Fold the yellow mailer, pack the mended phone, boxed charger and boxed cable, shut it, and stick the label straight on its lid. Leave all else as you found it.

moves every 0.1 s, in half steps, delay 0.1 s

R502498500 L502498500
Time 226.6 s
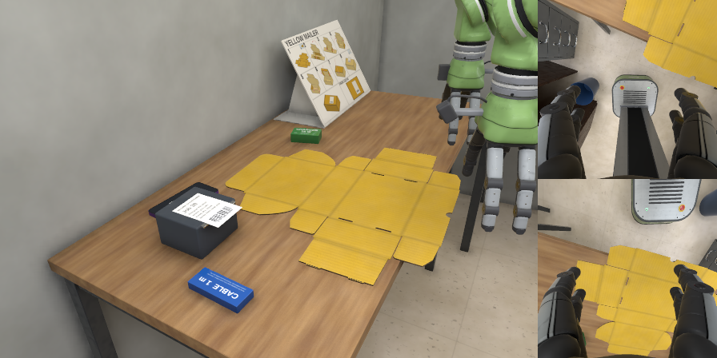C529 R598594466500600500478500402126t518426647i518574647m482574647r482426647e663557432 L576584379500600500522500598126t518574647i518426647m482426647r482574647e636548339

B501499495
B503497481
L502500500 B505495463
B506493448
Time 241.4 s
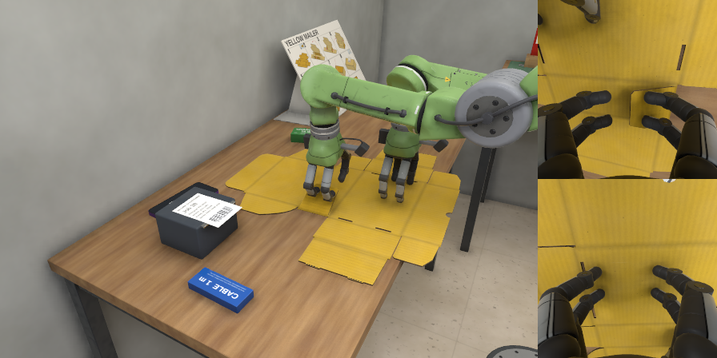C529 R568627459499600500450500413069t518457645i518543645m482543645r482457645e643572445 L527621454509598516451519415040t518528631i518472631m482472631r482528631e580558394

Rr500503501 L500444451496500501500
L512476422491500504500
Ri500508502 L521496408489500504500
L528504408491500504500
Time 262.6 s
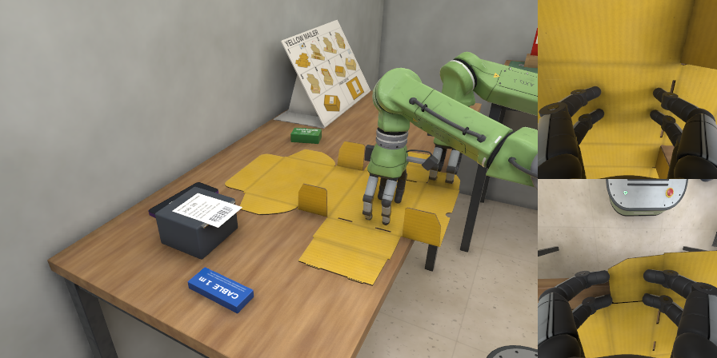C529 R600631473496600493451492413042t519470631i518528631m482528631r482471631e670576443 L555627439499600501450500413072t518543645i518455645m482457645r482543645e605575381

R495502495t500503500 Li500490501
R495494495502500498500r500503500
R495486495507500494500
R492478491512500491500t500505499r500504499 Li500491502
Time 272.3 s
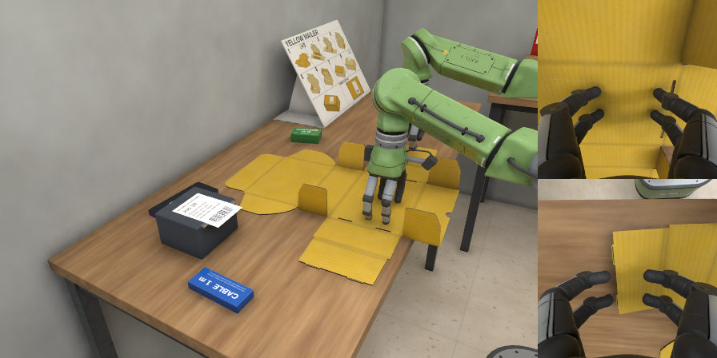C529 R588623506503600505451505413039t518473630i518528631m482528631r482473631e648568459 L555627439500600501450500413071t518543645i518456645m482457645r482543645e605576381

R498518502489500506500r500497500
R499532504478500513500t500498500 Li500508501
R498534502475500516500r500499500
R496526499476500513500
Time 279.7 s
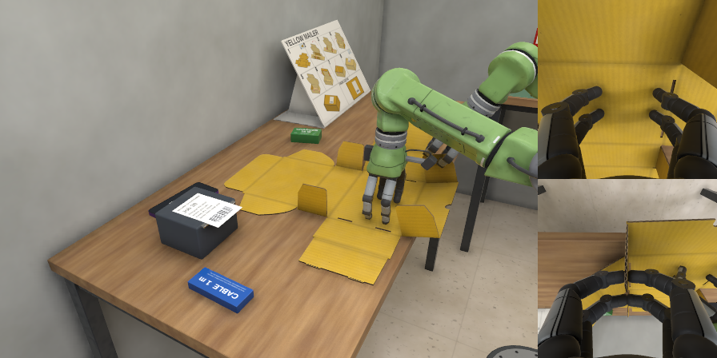C529 R588613467457587524451500413000t518493630i518507630m482504630r482494630e688577437 L555627439499600501451501413070t518543645i518457645m482457645r482542645e604576381

R451496529 Lr500487500
R449504529
R449514529 Lr500488500
R453520528
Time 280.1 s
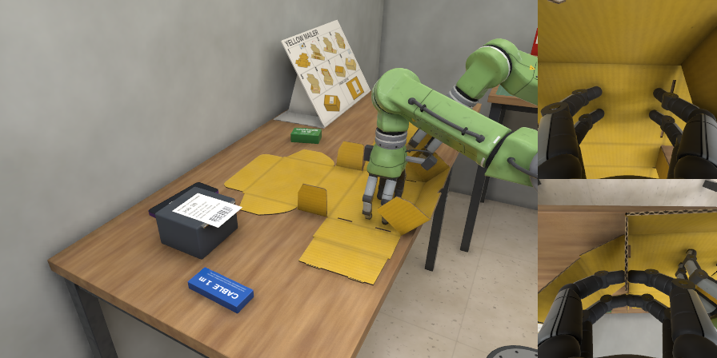C529 R578613473457587524451499413000t518493630i518507630m482504630r482494630e678578439 L555627439499600501451501413070t518543645i518457645m482457645r482541645e604576381

R458526525 Lm500499500r500488501
R463528520 Lr500489501
R471526516
R480520512
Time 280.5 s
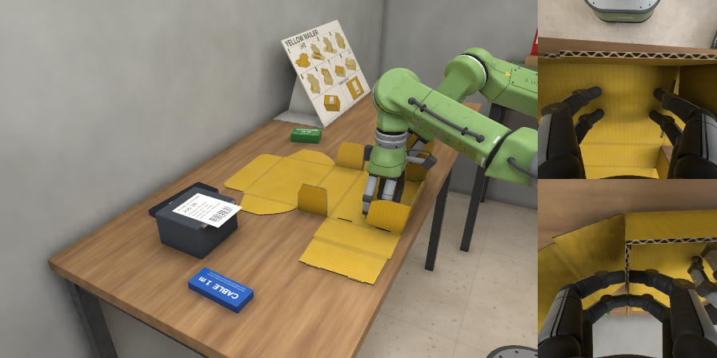C529 R571618477457587524451500413000t519493630i518507630m482504630r482494630e670579441 L555627439499600501451501413070t518543645i518457645m482457645r482542645e604576381

Lr500489501
Lr500490501
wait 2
R498502500500500500500
Lr500491501
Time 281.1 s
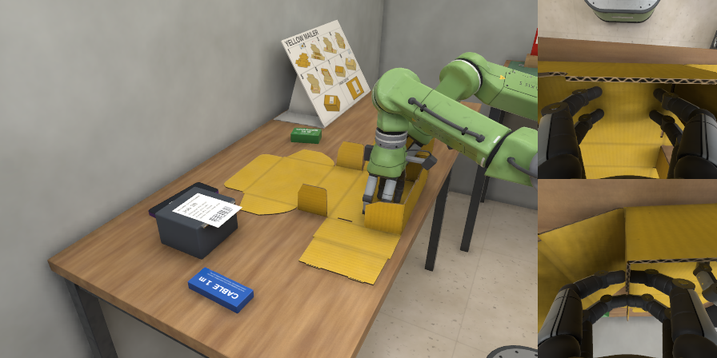C529 R569620478457587524451500413000t519493630i518507630m482504630r482494630e669579441 L555627439499600501451500413070t518543645i518457645m482457645r482542645e605576381

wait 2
Rt500505497i500491496m500491495r500509495
Rt500501499i500498499m500498499r500502499 Lr500492501
Rt500499500i500501500m500501500r500499500
Rt500498500i500502500m500502500r500498500 Li500512501
Rt500498500i500502500m500503499r500498499
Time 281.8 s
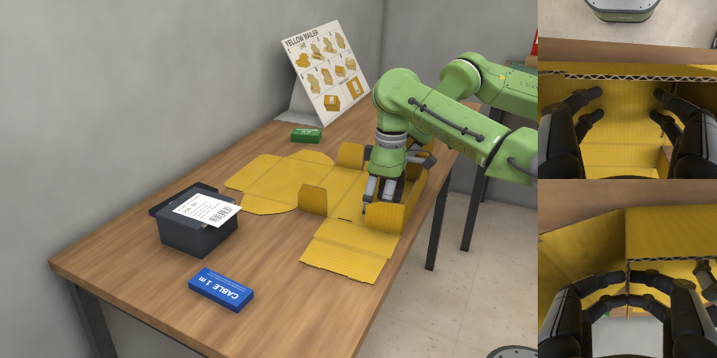C529 R570620478457587524451500413000t519491630i518508630m482506631r482492631e669579441 L555627439499600501451500413070t518543645i518457645m482457645r482542645e605576381

R496502501t500497500i500502500r500497499 Lr500493501
Rt500493500i500507500m500509500r500492500
Rt500491501i500510501m500511501r500490501
hold
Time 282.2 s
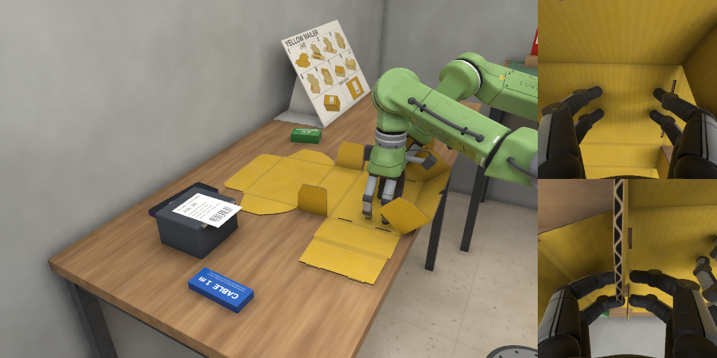C529 R569620478457587524451500413010t519486630i518512630m482511630r482487630e669579441 L555627439499600501451501413070t518543645i518458645m482457645r482542645e604576381

Rr500496500
Rt500499500i500502500 Li500511501
Rm500501500 Lr500493502
hold
Lr500494502
R498498500 Li500510500r500494501
R498486500
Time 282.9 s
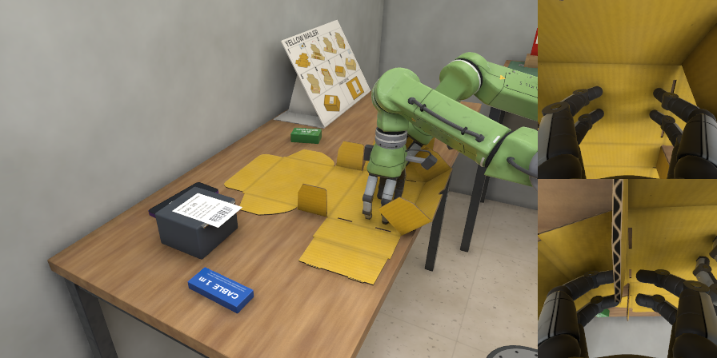C529 R569620478457587524451500413022t519481631i518519631m482519631r482481631e669579441 L555627439499600501451501413069t518543645i518458645m482457645r482542645e604576381

R498468500
R500444498
R491438504
R464462522 Lm500501500r500494502
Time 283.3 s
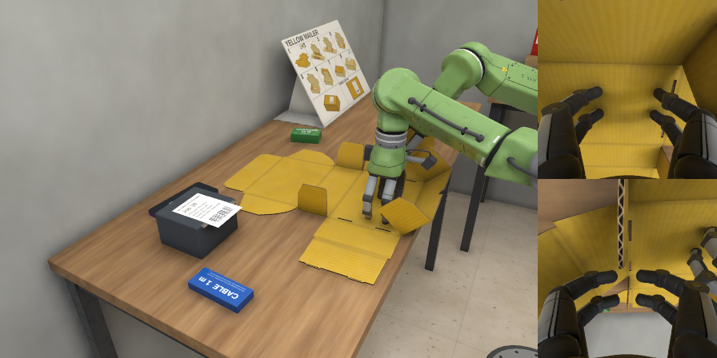C529 R570612478456587524451499413022t519481631i518519631m482519631r482481631e668578442 L555627439499600501451501413069t518543645i518458645m482457645r482543645e605576381

R440492537 Li500509501r500495502
R431504541
R433512541
R436524538
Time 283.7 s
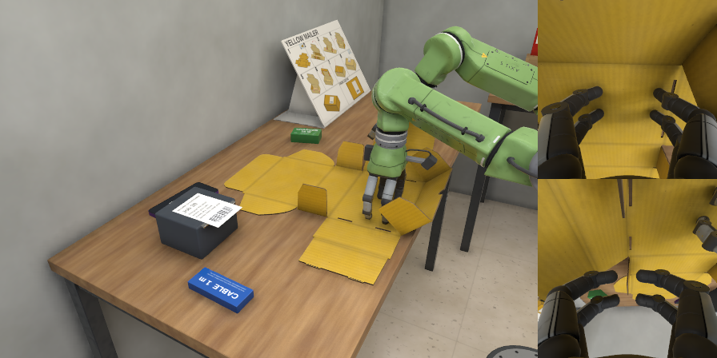C529 R559608484457587524451499413022t519481631i518519631m482519631r482481631e656575446 L555627439499600501451500413069t518543645i518458645m482457645r482543645e605576381

R438532536
R438536534 Li500508501
R440538533
R440538533
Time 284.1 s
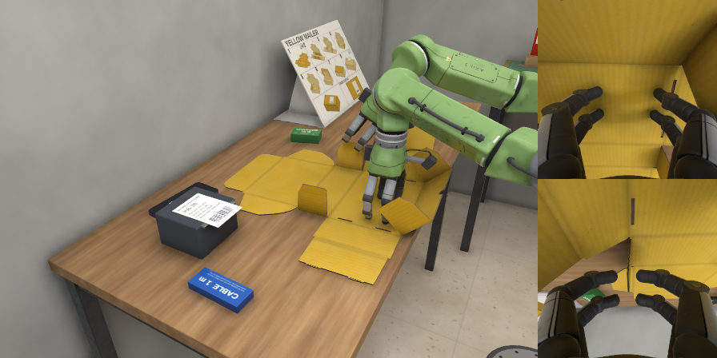C529 R546614492457587524451500413022t519481631i518519631m482519631r482481631e644572451 L555627439499600501451500413069t518543645i518458645m482457645r482542645e605576381

R449530529
R470516514 Lr500496501
hold
Li500507501
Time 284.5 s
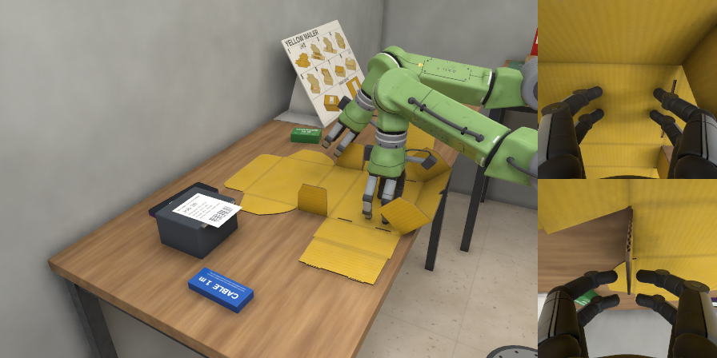C529 R536619498457587524451500413022t519481631i518519631m482519631r482481631e635568455 L555627439499600501451500413069t518543645i518458645m482457645r482542645e605576381

Lr500496502
hold
hold
R500502500
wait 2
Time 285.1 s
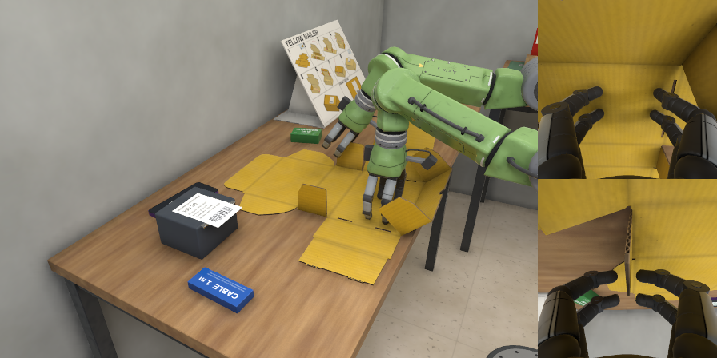C529 R536619498457587524451500413022t519481631i518519631m482519631r482481631e635569455 L555627439499600501451500413069t518543645i518458645m482457645r482543645e605576381

Rt500502500i500498500m500498500r500502500 Li500506502
Rt500506500i500495500m500495500r500505500 Lr500497502
Ri500495500m500495500
Rt500504500i500495500m500495500r500505500
Rt500503500i500495500m500495500r500505500
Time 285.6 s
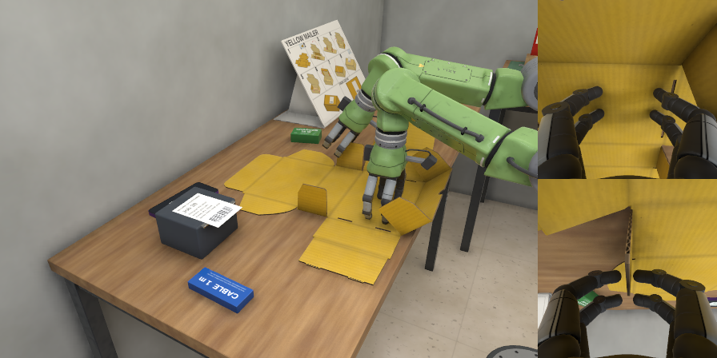C529 R536619498457587524451500413012t519486631i518515631m482514631r482486631e635569455 L555627439500600501451501413069t518543645i518458645m482457645r482542645e605576381

Rt500503500i500495500m500495500r500505500 Li500505501
Rt500503500i500495500m500495500r500505500
Rt500504500i500495500m500495500r500505500
Rt500504500i500495500m500495500r500505500 Lr500498502
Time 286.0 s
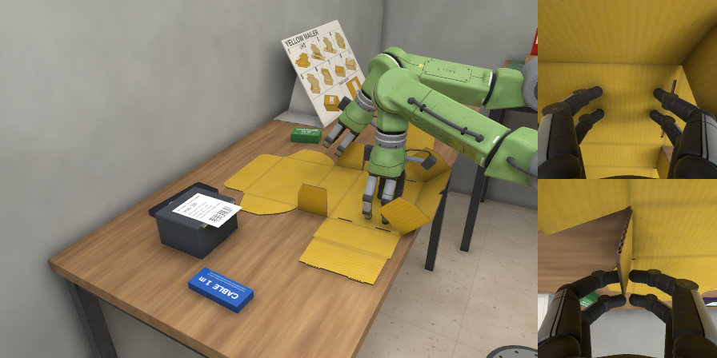C529 R536619498457587524451500413004t519489631i518509631m482509631r482491631e635569455 L555627439499600501451501413070t518543645i518458645m482457645r482542645e605576381

R498502498t500504500i500495500m500496500r500504500
Rt500503497i500494496m500494496r500505496
Rt500507494i500487490m500488491r500512491
Rt500512490i500480484m500482485r500518485 Li500504501
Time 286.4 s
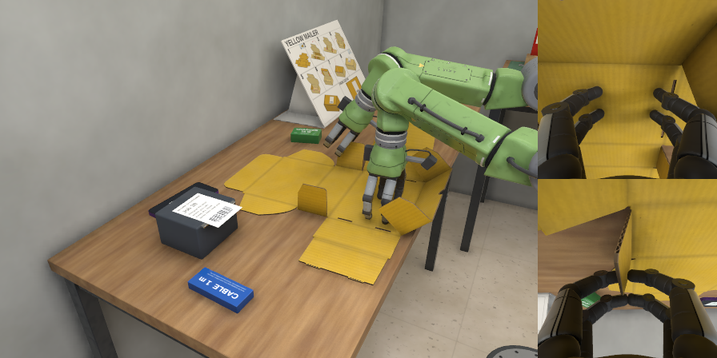C529 R536619497457587524451500413000t519491631i518507632m482506631r482494630e635569455 L555627439499600501451501413070t518543645i518458645m482457645r482542645e605576381

R504498499502500500500r500518487
R509490496t500512492i500480485m500481487r500518488 Lr500499502
R514484491 Lm500499500
R522480487i500479485
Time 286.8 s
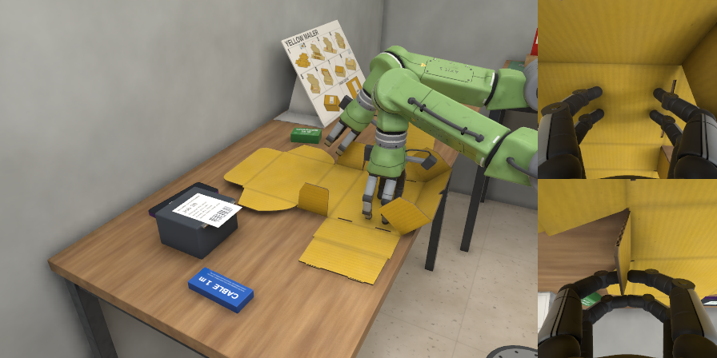C529 R537618497456586525451500413000t519493630i518507631m482505629r482495629e636569455 L555627439499600501451500413070t518543645i518457645m482457645r482542645e605576381

R531478483 Li500504502
R539478480
R542482475 Lr500500502
R544488474
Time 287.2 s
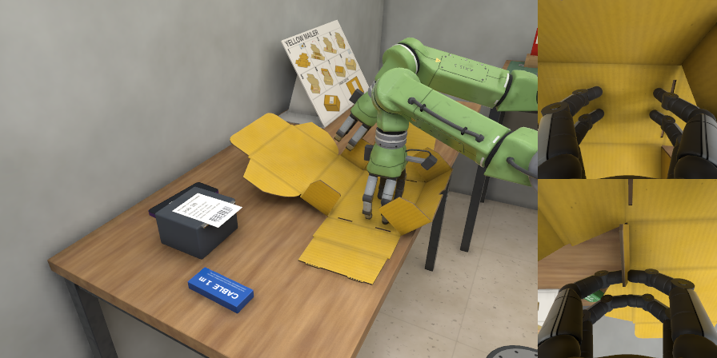C529 R543613493456586525451500413000t519493630i518507631m482505630r482495629e641571452 L555627439500600501450501413070t518543645i518457645m482457645r482542645e605576381

R546498474
R546504474
R544512474
R540518477 Li500503501r500501502
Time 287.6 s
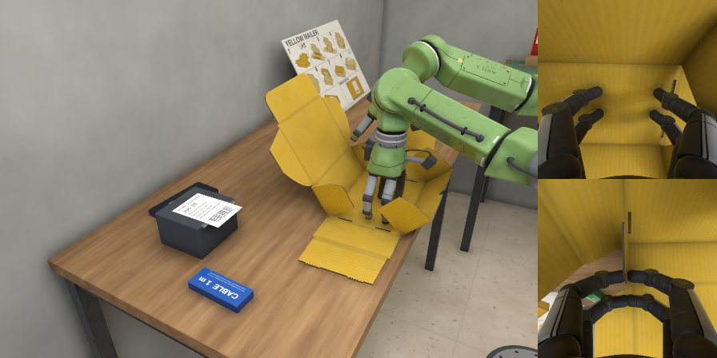C529 R552612487456586525451500413000t519493630i518507631m482505630r482495629e650574448 L555627439500600501450501413070t518543645i518457645m482457645r482542645e605576381

R535522480
R529524484
R522522489
R515518493 Li500503502r500502502
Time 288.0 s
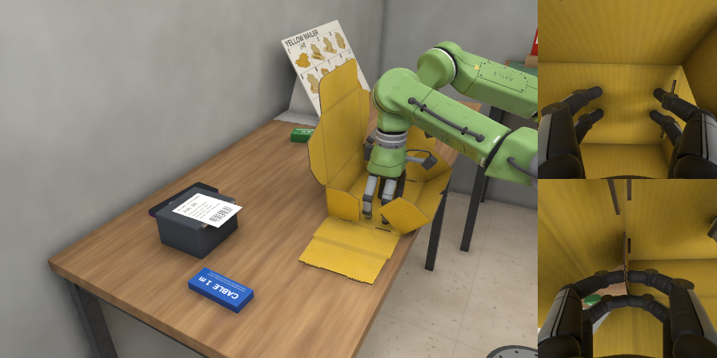C529 R559615483456586525451500413000t519492630i518506630m482505630r482495629e657577445 L555627439499600501450500413070t518543645i518457645m482457645r482542645e605576381

R507516496 Lm500501500
R504518499
R502522500
R502524500
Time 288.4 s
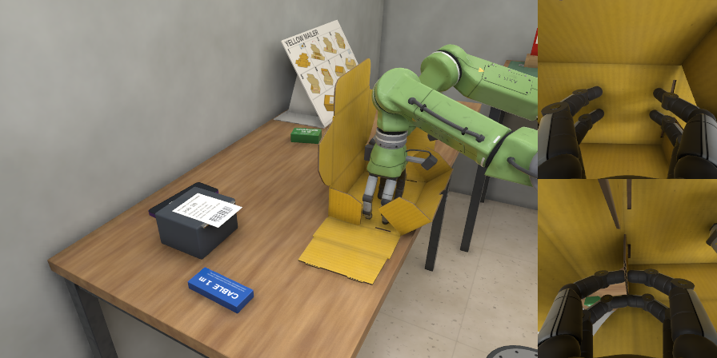C529 R560616483455586525451500413000t519493630i518507630m482505629r482495629e659577445 L555627439499600501450501413070t518543645i518457645m482457645r482542645e605575381

R502526502 Lr500503502
hold
R502524502 Li500503501
Lr500504502
L502528491t500498498i500503499m500501498r500501500
L503504493t500494493i500508491m500507490r500494491
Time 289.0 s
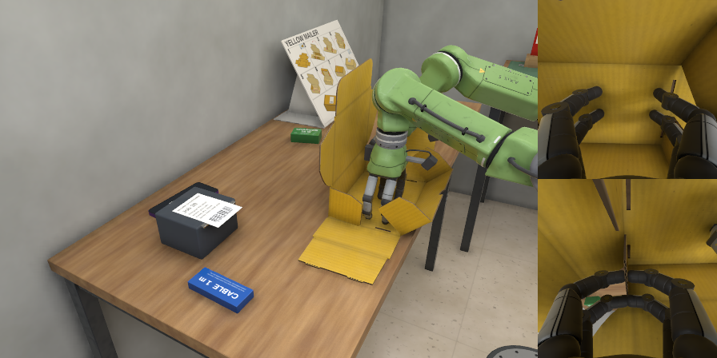C529 R560616483455586525451500413000t519493630i518507630m482505629r482494629e659577445 L555627439499600501450501413070t518543645i518457645m482457645r482542645e604576381

L501470496498500498500t500489488i500512486m500511486r500489486
L496434501502500502500t500489488i500511487m500511488r500490487
L498420500505500505500t500492493i500509493m500510494r500490493
L498426492506500511500t500496497i500509498m500510498r500491498
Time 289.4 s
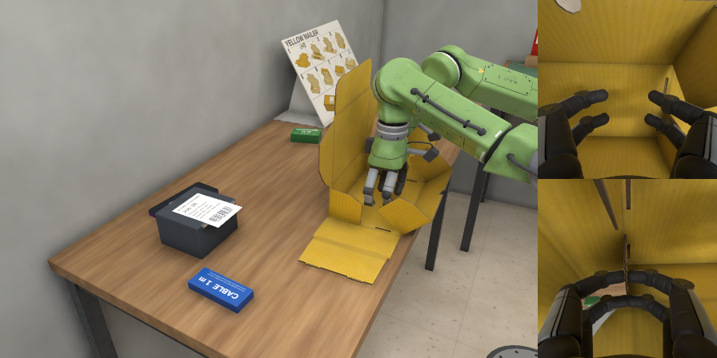C529 R560616483455586525451500413000t519492630i518506630m482505629r482494629e660578444 L555621438499600501450500413047t518532634i518469633m482469633r482531633e604575381

L499436484510500516500t500498499i500505500m500506500r500494500
L498450480510500520500t500496500i500505500m500505500r500495500
L497464478511498522500t500494500i500505500m500505500r500495500
L499472478513498524500t500493500
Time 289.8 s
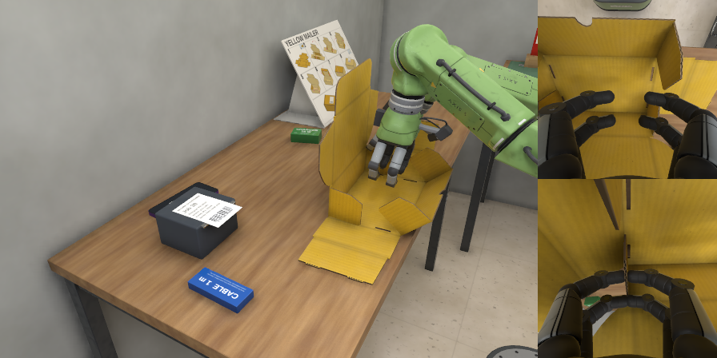C529 R560616483455586525451500413000t519492630i518506630m482505629r482494629e660577444 L554606435487599508450501413035t518527631i518476631m482477631r482523631e608575377

L499476476513500524500
L499482474511500524500t500497500m500501500
L498486472511500524500t500501499i500503499m500502499r500497499
L500490469513500524500t500498498i500507497m500506497r500493497
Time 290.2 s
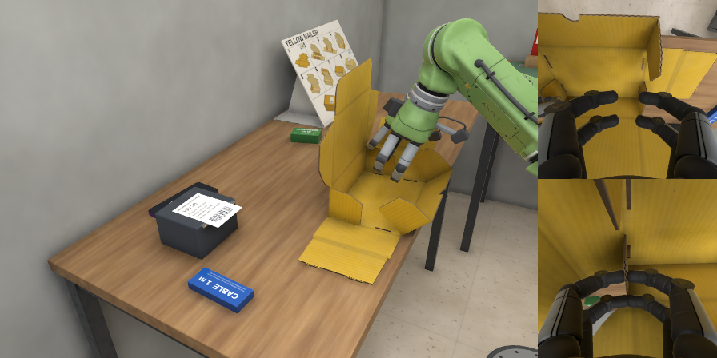C529 R560616483455586525451500413000t519492630i518506630m482505629r482494629e660577444 L554600430470594518450500413024t518521631i518480631m482481631r482519631e616579368

L501496467513498524500t500498500i500500499m500499500r500500499
L503504465513498522500i500498501m500498501r500502501
L504510462513500522500
L502508473507500515500r500502501
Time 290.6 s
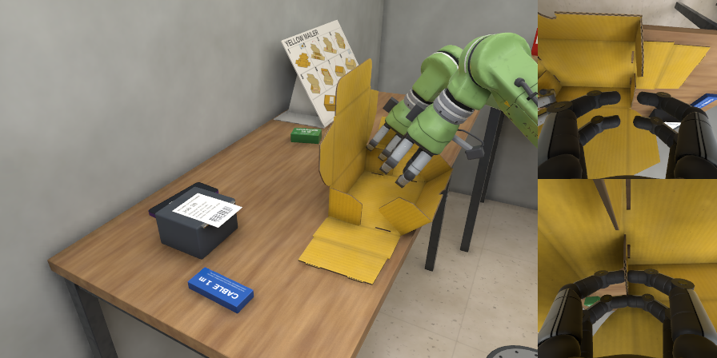C529 R560616483455586525451500413000t519492630i518506630m482505629r482494629e660577445 L554599423454585526451500413020t518519630i518483630m482482630r482517630e626583355

L500504490504500507500
hold
hold
hold
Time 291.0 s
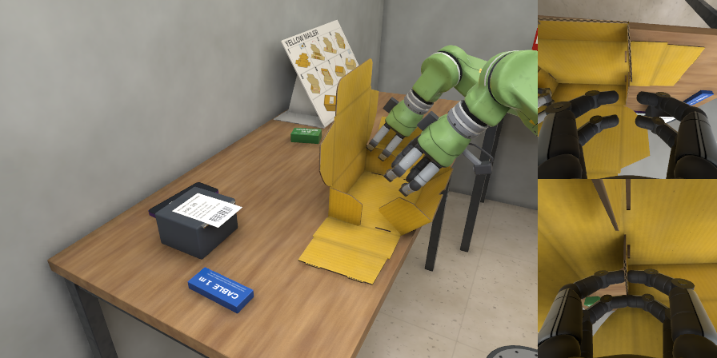C529 R560616483455586525451500413000t519492630i518506630m482505629r482494629e660577444 L554599419448580530451500413022t518519631i518481631m482481631r482519631e632583349

hold
hold
L495524505
L491548508
L489556508
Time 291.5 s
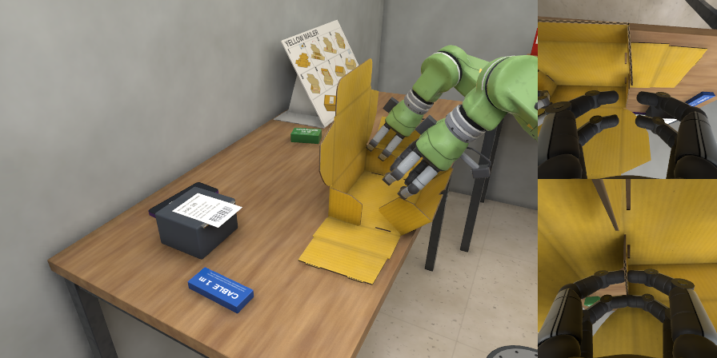C529 R560616483455586525451500413000t519492630i518506630m482505629r482494629e660577444 L554603420448580530451500413022t518519631i518481631m482481631r482519631e632584349

L489552508
L493532506
L496512503
hold
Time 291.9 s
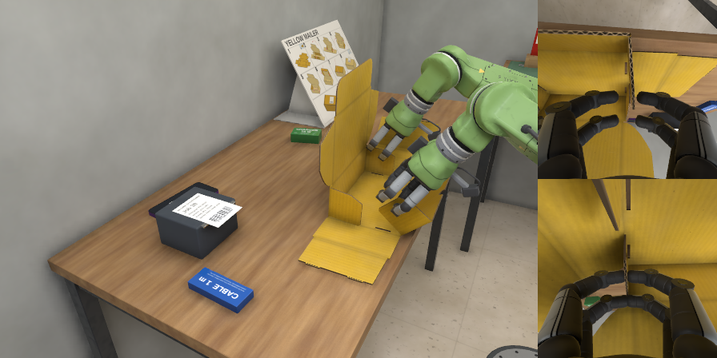C529 R560616483455586525451500413000t519492630i518506630m482505629r482494629e660577444 L552611421448580530451500413022t518519631i518481631m482481631r482519631e633584348

hold
Lt500497500i500503500m500503500r500497500
Lt500495500i500505500m500505500r500495500
Lt500495500i500505500m500505500r500495500
Lt500496500i500505500m500505500r500495500
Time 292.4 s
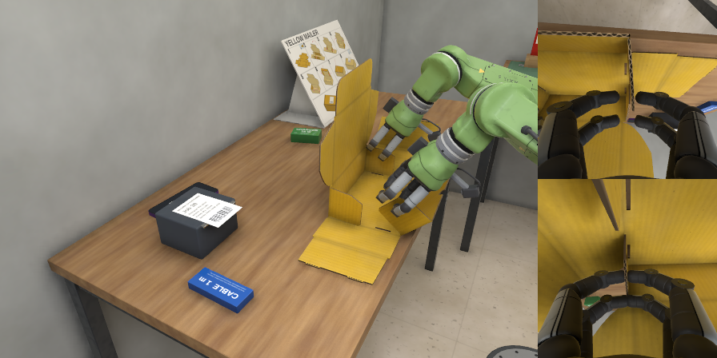C529 R560616483455586525451500413000t519492630i518506630m482505629r482494629e660577444 L552611421448580530451500413017t518516631i518483631m482483631r482517631e633584347

Lt500497500i500505500m500505500r500495500
Lt500497500i500505500m500505500r500495500
Lt500497500i500505500m500505500r500495500
Lt500496500i500505500m500505500r500495500
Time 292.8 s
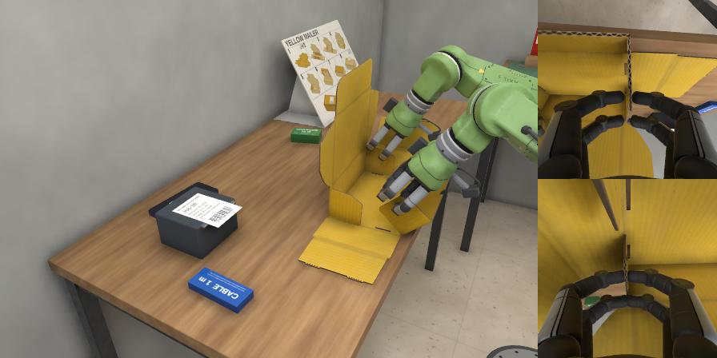C529 R560616483455586525451500413000t519492630i518506630m482505629r482494629e660577444 L552611421448580530451500413007t518512631i518489631m482489631r482511631e633584347

Lt500496500i500505500m500505500r500495500
Lt500498500m500504500r500496500
Lt500498497i500506496m500505496r500495496
Lt500494495i500511492m500510492r500490492
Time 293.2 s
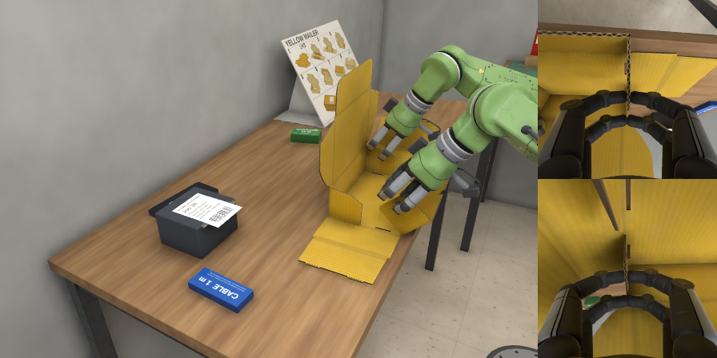C529 R560616483455586525451500413000t519492630i518506630m482505629r482494629e660577444 L552611421448580530451500413000t518509631i518493632m482494632r482507632e633584347

L496502503t500491493i500515489m500514489r500486489
L491502506i500513491m500513491
L482504510t500490494i500514491m500514491r500486491
L472508514
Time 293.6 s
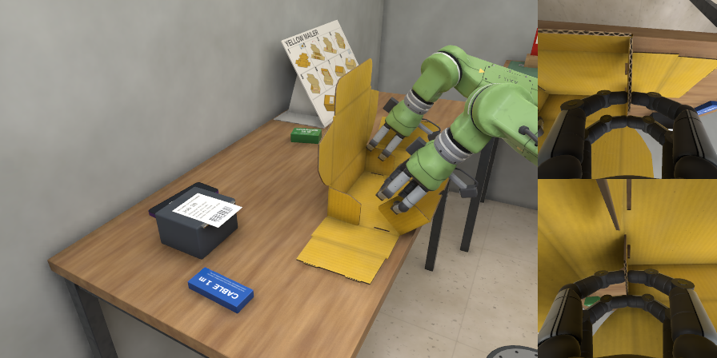C529 R560616483455586525451500413000t519493630i518506630m482505629r482494629e660577444 L551612421448580530451500413000t518508630i518494630m482494630r482506630e633584348

L467514517
L467520519
L469524517
L474524514
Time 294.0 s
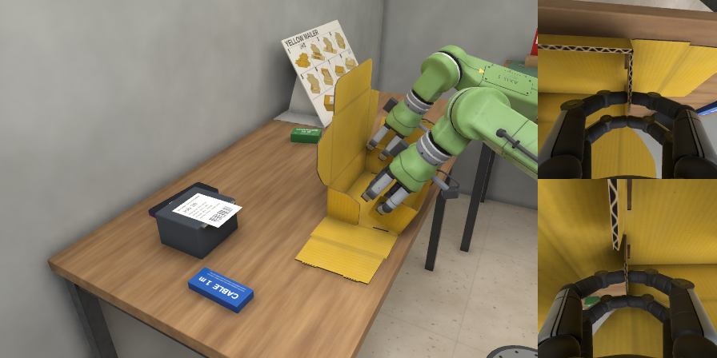C529 R560616483455586525450500413000t519493630i518507630m482505629r482494629e660577444 L545614425448580530451500413000t518508630i518494630m482494630r482506630e629585352

L480524512
L484522510
L489520506
L493516508498500500500
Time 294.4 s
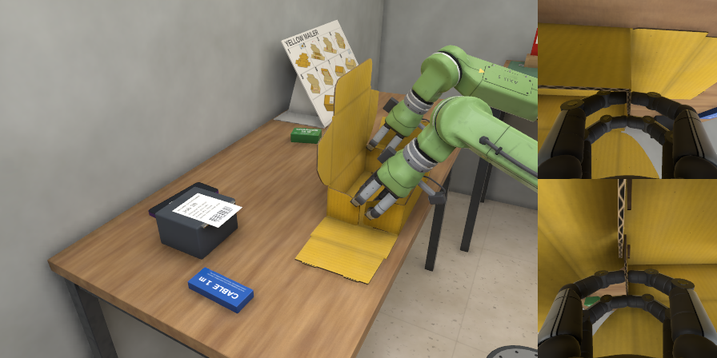C529 R560616483455586525450500413000t519493630i518507630m482505629r482494629e660577444 L541618426448580530451500413000t518508630i518494630m482494630r482506630e626585355

L498514509498500498500
L502516510497502496500
L504518509497502495500
hold
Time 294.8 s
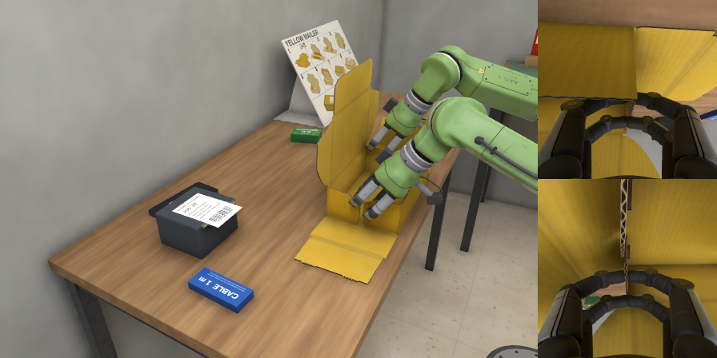C529 R560616483455586525451500413000t519492630i518506630m482505629r482494629e659577445 L540619428449581529451500413000t518508630i518494630m482495629r482505629e625585356

hold
L501518504
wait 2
R500512500500500498500t500509494i500485491m500486492r500514492
R500502500500500500500t500503498i500494497m500495498r500506498
R498498500t500499500i500501500m500499500r500501500
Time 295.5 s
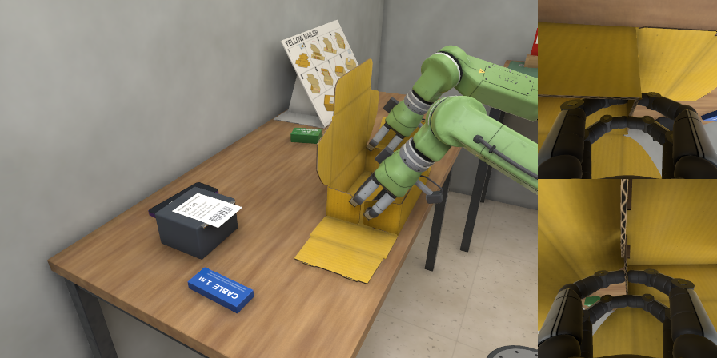C529 R560616483455586526450500413000t519492630i518506630m482505629r482494629e660578444 L541619428449581529450500413000t518508630i518494630m482495629r482506628e625585357

R498494500m500501500r500499500
R498488498t500498499i500502499m500501499r500498499
R502478498t500498499i500502499m500502499r500498499
R507448496t500494500i500506500m500506500r500495500
